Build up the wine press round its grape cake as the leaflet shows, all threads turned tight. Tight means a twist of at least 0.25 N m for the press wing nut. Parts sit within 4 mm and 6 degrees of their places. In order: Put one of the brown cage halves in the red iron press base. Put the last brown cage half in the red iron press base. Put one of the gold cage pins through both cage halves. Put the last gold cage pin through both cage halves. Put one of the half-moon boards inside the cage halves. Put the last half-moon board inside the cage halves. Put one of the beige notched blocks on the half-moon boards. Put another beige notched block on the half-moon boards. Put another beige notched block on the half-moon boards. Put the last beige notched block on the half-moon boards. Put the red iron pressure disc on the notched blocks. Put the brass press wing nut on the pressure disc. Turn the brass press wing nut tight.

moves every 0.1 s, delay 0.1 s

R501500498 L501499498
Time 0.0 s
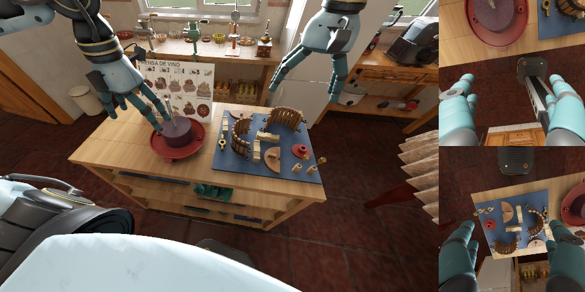C552 R551542328500600500406500534112t519434631i519566631m481566631r481434631e585504261 L452557321500600500594500466112t519566631i519434631m481434631r481566631e392515276 E519552

B501501503
B504504513
L500500499 B507508526
B511513538
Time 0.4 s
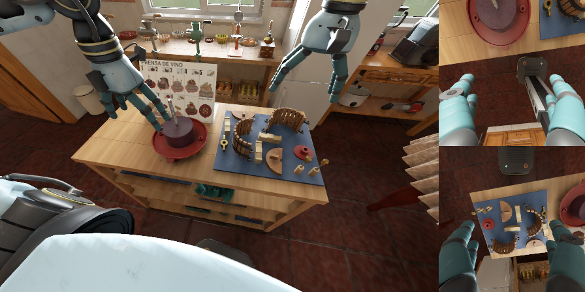C552 R551542329500600500406500533112t519434631i519566631m481566631r481434631e584504262 L452556321500600500594500466112t519566631i519434631m481434631r481566631e391515277 E519552

B514517549
B517520559
B518523567
B520525573
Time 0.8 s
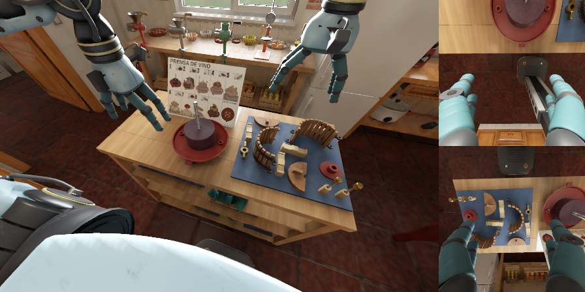C552 R551543329500600500406500533112t519434631i519566631m481566631r481434631e584504261 L452557321500600500594500466112t519566631i519434631m481434631r481566631e391515276 E519552

B521527577
L499499498 B521527578
B521527577
R500499498 B520525574
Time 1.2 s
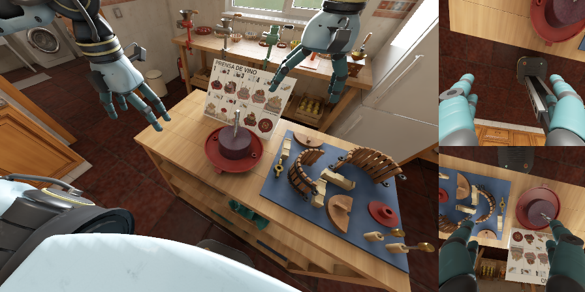C552 R551543328500600500406500533112t519434631i519566631m481566631r481434631e584504261 L452557321500600500594500466112t519566631i519434631m481434631r481566631e391515276 E519552

B519523569
B517521561
B514518552
B511514541
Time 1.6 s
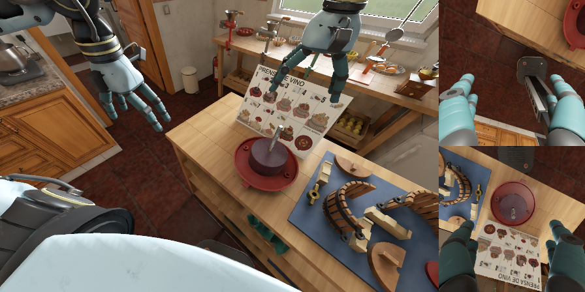C552 R551542328500600500406500533112t519434631i519566631m481566631r481434631e585504260 L452557321500600500594500466112t519566631i519434631m481434631r481566631e392515276 E519552

B508510530
B505505517
hold
hold
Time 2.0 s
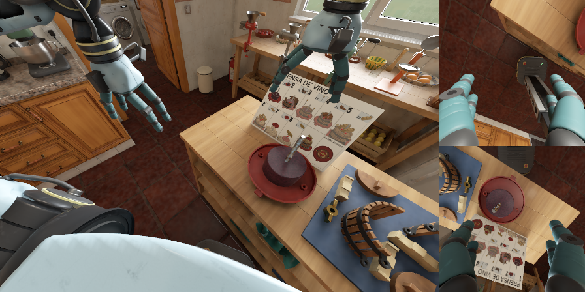C552 R552542328500600500406500533112t519434631i519566631m481566631r481434631e586504260 L453557321500600500594500466112t519566631i519434631m481434631r481566631e393515276 E519552

hold
hold
hold
hold
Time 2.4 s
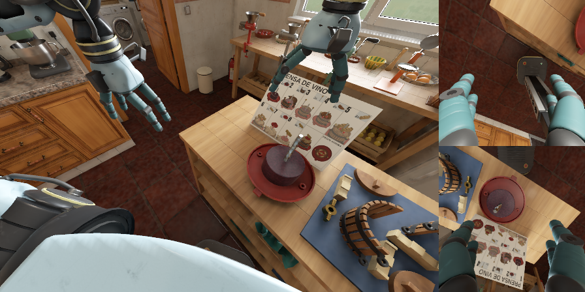C552 R551542328500600500406500533112t519434631i519566631m481566631r481434631e584504261 L452557321500600500594500466112t519566631i519434631m481434631r481566631e392515277 E519552

hold
hold
hold
hold
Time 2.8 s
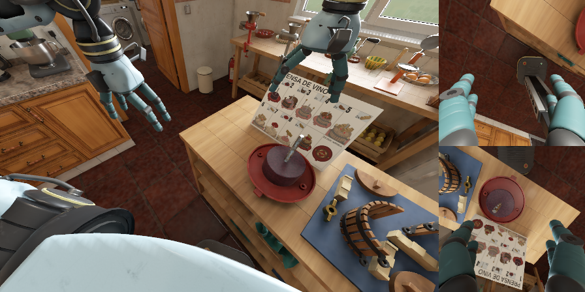C552 R551542328500600500406500533112t519434631i519566631m481566631r481434631e585504261 L452557321500600500594500466112t519566631i519434631m481434631r481566631e392515276 E519552

hold
E499500
E486500
E460500
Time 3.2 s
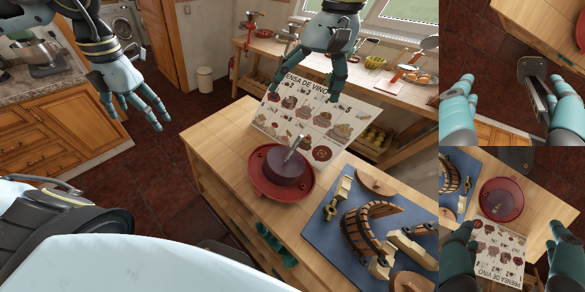C552 R550542329500600500405500532112t519434631i519566631m481566631r481434631e584504262 L451557320500600500594500467112t519566631i519434631m481434631r481566631e391515275 E518552

E426500
E393500
E369500
E356501
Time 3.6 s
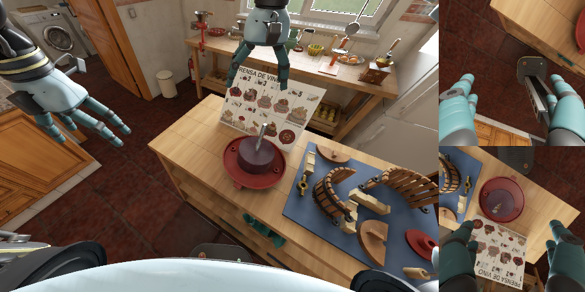C552 R509542340500600500400500494112t519434631i519566631m481566631r481434631e566504291 L421557295500600500600500505112t519566631i519434631m481434631r481566631e382515230 E496552

E356501
E369501
E395500
E430500
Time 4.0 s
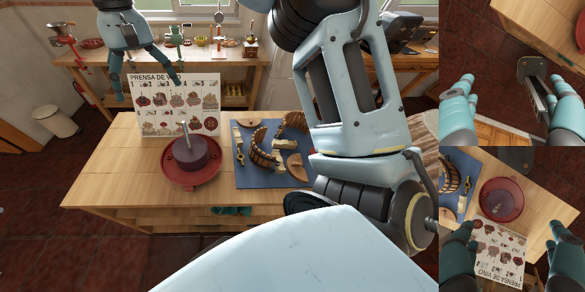C552 R449542327500600500419500441112t519434631i519566631m481566631r481434631e523504316 L399557241500600500581500559112t519566631i519434631m481434631r481566631e402515165 E463552

hold
hold
hold
hold
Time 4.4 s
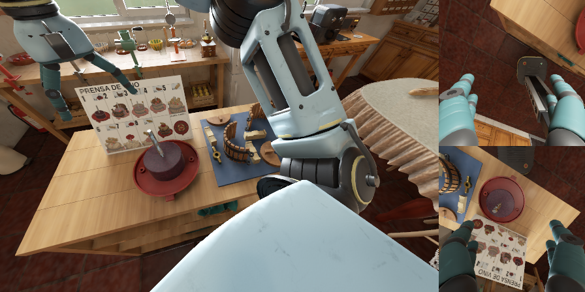C552 R437542319500600500428500431112t519434631i519566631m481566631r481434631e512504318 L399557227500600500573500569112t519566631i519434631m481434631r481566631e411515153 E456552

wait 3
Rt500498499i500503499m500503499r500497499
Rt500490495i500511495m500511495r500489495
Rt500480489i500520489m500520489r500480489
Rt500476484i500524484m500524484r500476484
Rt500482487i500519486m500519486r500481486
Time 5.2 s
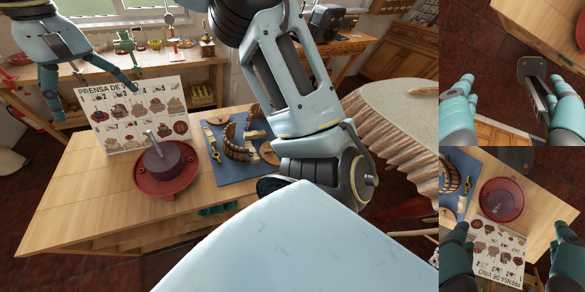C552 R437542319500600500428500431112t519419624i519579625m481579625r481421625e512504318 L399557227500600500573500569112t519566631i519434631m481434631r481566631e411515153 E456552

hold
hold
Rt500499499
Rt500501501i500499500m500499500r500501500
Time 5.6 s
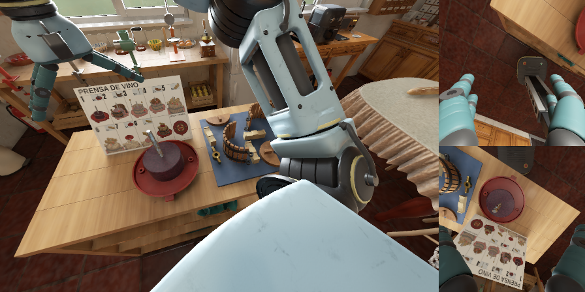C552 R437542319500600500428500431112t519406613i519594613m481594613r481406613e512504318 L399557227500600500573500569112t519566631i519434631m481434631r481566631e411515153 E456552

R507499502t500513508i500487508m500487508r500513508
R515497505
R530499512t500510505i500487508m500487508r500513508
R547502519t500511507i500488508m500488508r500512508
R561512526t500512508i500488508m500488508r500512508
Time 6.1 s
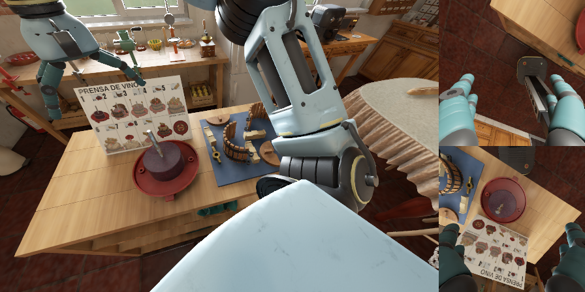C552 R443542321500600500428500431112t519419621i519580622m481580622r481420622e521503323 L399557227500600500573500569112t519566631i519434631m481434631r481566631e411515153 E456552

R570522529t500511508i500488508m500488508r500512508
R571534530500501499500t500512505i500487505m500487505r500513505
R568544529t500513503i500487503m500487503r500513503
R563552528499502499500t500512501i500488501m500488501r500512501
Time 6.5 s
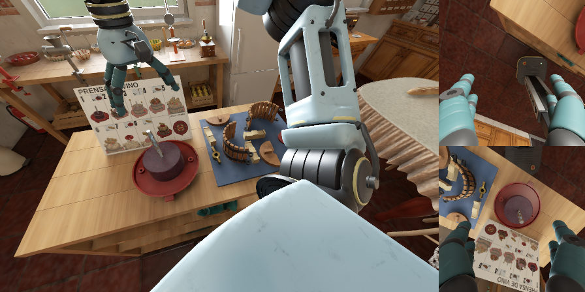C552 R462549330499600501427500431112t519432630i519568630m481568630r481432630e538507330 L399557227500600500573500569112t519566631i519434631m481434631r481566631e411515153 E456552

R559558526499503499500t500512500i500488500m500488500r500512500e558536512
R556563525499505499500t500511500i500489500m500489500r500511500
R554565523500506499500t500511500i500489500m500489500r500511500
R552566522500511499500t500511500i500489500m500488500r500511500
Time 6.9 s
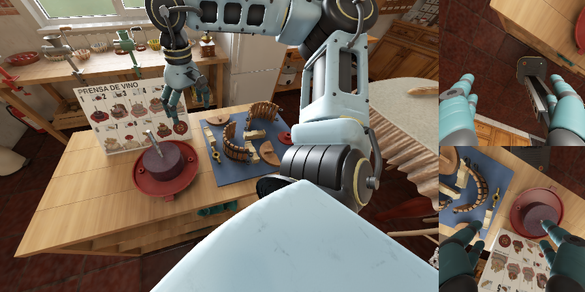C552 R484570340499600500425499434085t519450631i519551631m481551631r481449631e563523335 L399556227500600500573500569112t519566631i519434631m481434631r481566631e411515153 E456552

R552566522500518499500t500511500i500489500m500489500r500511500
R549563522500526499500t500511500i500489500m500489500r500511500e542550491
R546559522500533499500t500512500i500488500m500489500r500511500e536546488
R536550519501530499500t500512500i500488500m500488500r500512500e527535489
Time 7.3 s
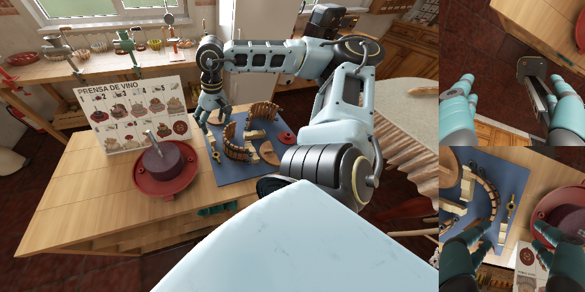C552 R499590347499600499414499448062t519462631i519540631m481540631r481460631e575536333 L399556227500600500573500569112t519566631i519434631m481434631r481566631e411515153 E456552

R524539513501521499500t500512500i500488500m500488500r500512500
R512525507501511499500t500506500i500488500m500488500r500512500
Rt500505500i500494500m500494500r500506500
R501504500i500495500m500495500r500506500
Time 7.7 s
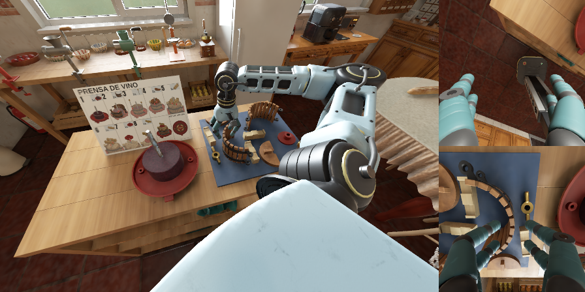C552 R509605352500600499403500474032t519476631i519525631m481525631r481475631e582545330 L399557228500600500573500569112t519566631i519434631m481434631r481566631e410515153 E456552

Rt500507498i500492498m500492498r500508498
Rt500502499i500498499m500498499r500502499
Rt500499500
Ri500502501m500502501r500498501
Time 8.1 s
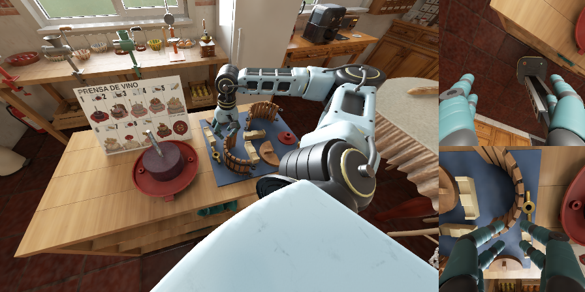C552 R509606352500600500403500475022t519481630i519520630m481520630r481480630e582545330 L399557227500600500573500569112t519566631i519434631m481434631r481566631e411515153 E456552

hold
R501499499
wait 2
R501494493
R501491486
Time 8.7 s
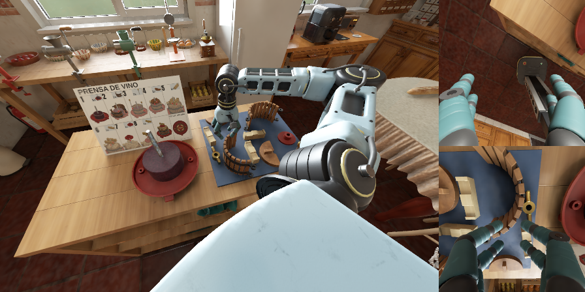C552 R509606352500600500403500475026t519479631i519521631m481521631r481479631e582545330 L399557227500600500573500569112t519566631i519434631m481434631r481566631e411515153 E456552

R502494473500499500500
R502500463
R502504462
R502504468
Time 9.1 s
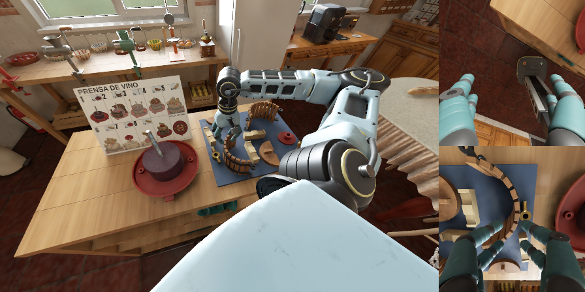C552 R509605342500600500403500474026t519479631i519521631m481521631r481479631e585547328 L399557227500600500573500569112t519566631i519434631m481434631r481566631e411515153 E456552

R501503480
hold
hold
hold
